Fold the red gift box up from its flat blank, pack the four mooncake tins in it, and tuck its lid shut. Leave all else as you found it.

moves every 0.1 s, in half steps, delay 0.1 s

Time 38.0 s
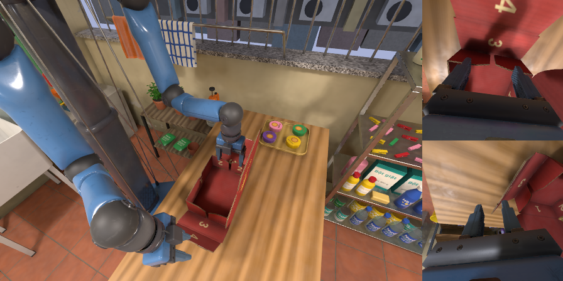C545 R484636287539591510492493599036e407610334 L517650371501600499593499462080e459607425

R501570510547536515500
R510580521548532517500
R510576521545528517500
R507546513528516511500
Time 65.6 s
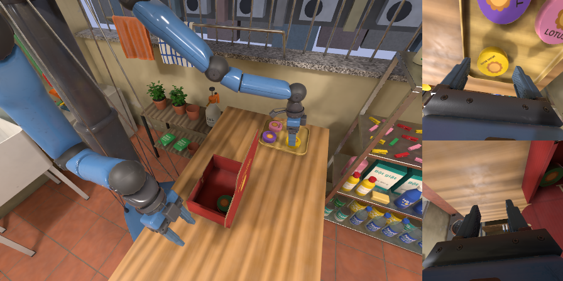C545 R483637298546587480540500592051e390611347 L593661410519598492539500592083e508578429

hold
hold
hold
hold
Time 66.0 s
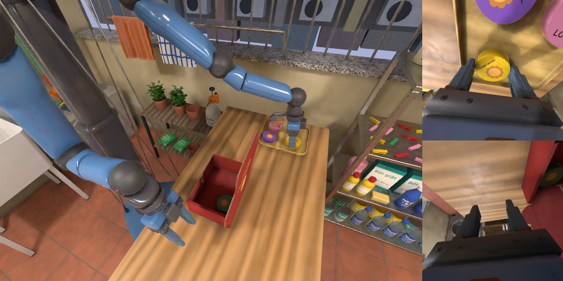C545 R483637298546587480540500592051e390611347 L593663409519598492539500592065e509577429

L500500500
hold
hold
L493474499
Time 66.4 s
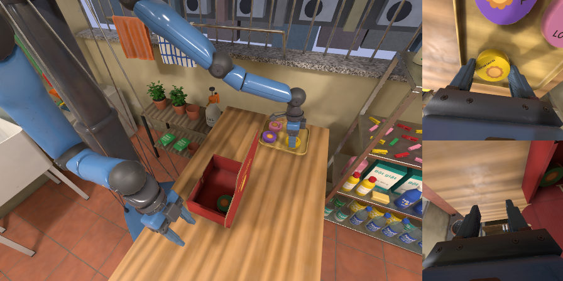C545 R483637298546587480540500592051e390611347 L593663409519598492539500592065e508577429

L486446497
L479436496499500499500
L456448499
L429462503499500499500
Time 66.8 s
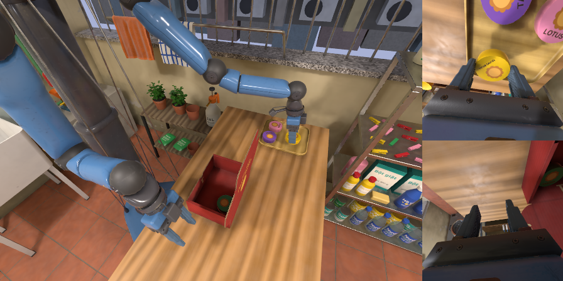C545 R483637298546587480540500592051e390611347 L591654409519598492539500592065e501585430

L410474506
L398480506
L394484507500500500500
L393486506500500497500
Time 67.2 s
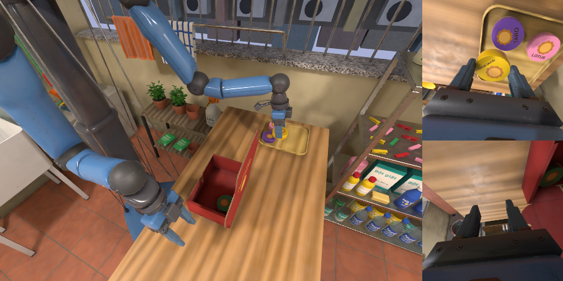C545 R483637298546587480540500592051e390611347 L569647410521597491539500592065e477602434

L394486504
L395486500
L404488483
L416490462499500499500
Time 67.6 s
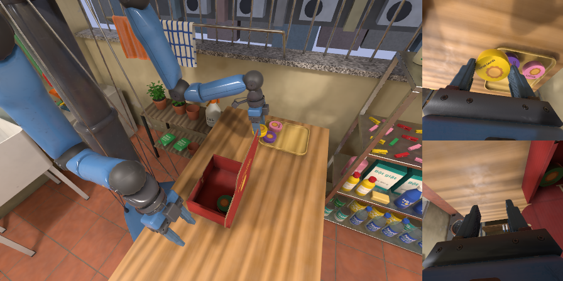C545 R483637298546587480540500592051e390611347 L549644411522597491539500592065e462608436

L429492438
L439494420
L447496408
L452496404499500499500
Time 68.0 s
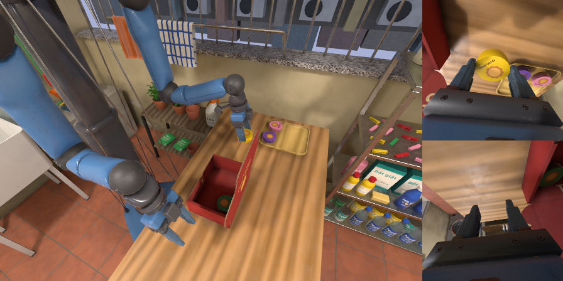C545 R483637298546587480540500592051e390611347 L532642396523597491539499592065e451610436

L456498403
L459500400499502501500
L463500398
L469500398
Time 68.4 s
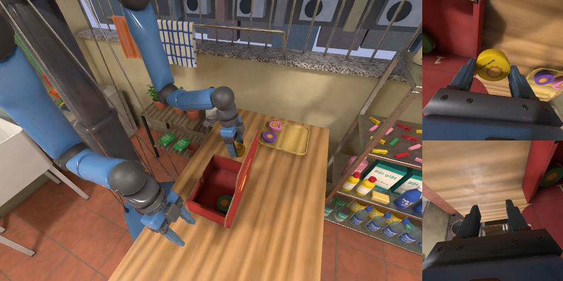C545 R483637298546587480540500592051e390611347 L523642377524597491539499592065e452609432

L476512408500500503500
L486528421
L500554446500500506500
L515576470500500506500
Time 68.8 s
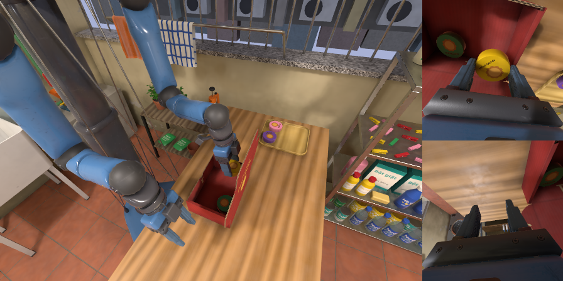C545 R483637298546587480540500592051e390611347 L518647355522597491539499592065e457606420

L518578490501500504500
L511568500500500503511
L504542501
L500518503499500499500
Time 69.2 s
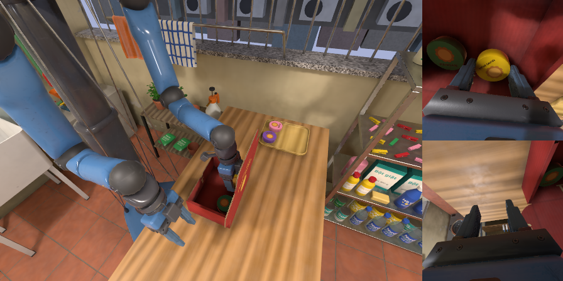C545 R483637298546587480540500592051e390611347 L521663352518598492539500592065e459605419

hold
L499502501
hold
hold
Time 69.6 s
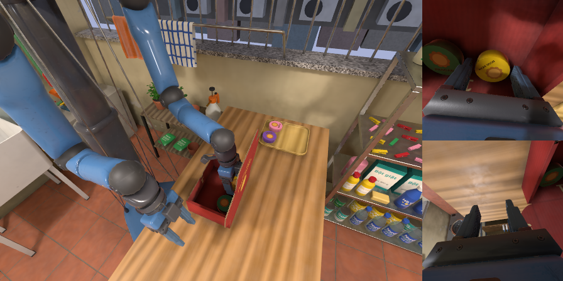C545 R483637298546587480540500592051e390611347 L521664352519598492539500592076e459606419

hold
hold
hold
hold
hold
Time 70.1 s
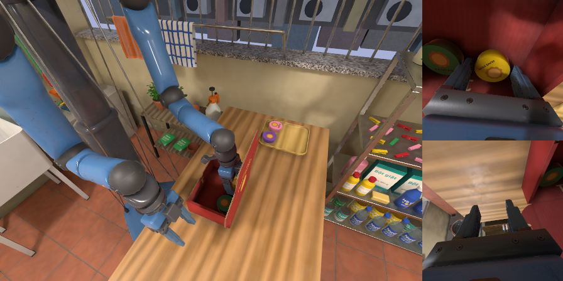C545 R483637298546587480540500592051e390611347 L521664352519598492539500592076e459606419

hold
hold
L493452504499500496500
L484408510497500492500
L485404524497500492500
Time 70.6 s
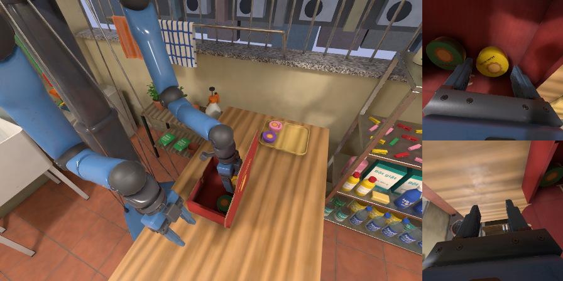C545 R483637298546587480540500592051e390611347 L520657353521597491539500592076e458606420

L490424544497500494500
L503456574
L513486600
L517498610501500501500
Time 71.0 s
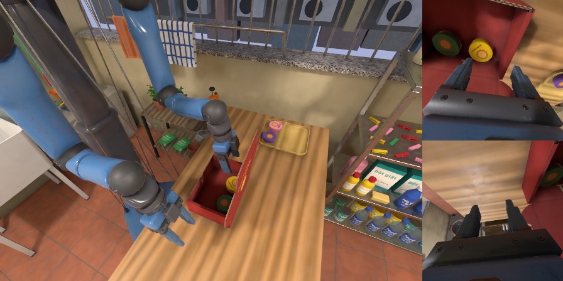C545 R483637298546587480540500592051e390611347 L519643368525596489539501592076e451609430

L520500610
L527500606501500501500
L537498602503500503500
L547498597
